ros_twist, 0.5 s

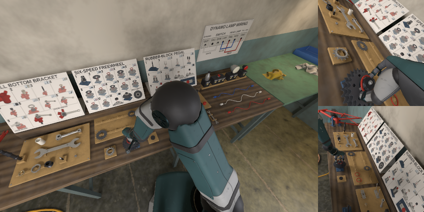R 332 390 77, 0 1 -100, 60 80 1, 26, tips 15 18 124, 16 73 125, 6 45 63. Base. Camera 17 181 796, 64 7 -77, 10 -99 0

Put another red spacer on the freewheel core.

twist: {linear: {x: 0.000, y: 0.001, z: -0.006}, angular: {x: 0.00, y: 0.00, z: 0.00}}
gripper: {position: 0.002}
thumb: {thumb_x: 0.001, thumb_y: 0.002, thumb_z: -0.001}
index: {index_x: 0.000, index_y: -0.002, index_z: 0.000}
middle: {middle_x: 0.000, middle_y: 0.000, middle_z: 0.000}
cmd_vel: {linear: {x: 0.000, y: 0.000}, angular: {z: 0.000}}
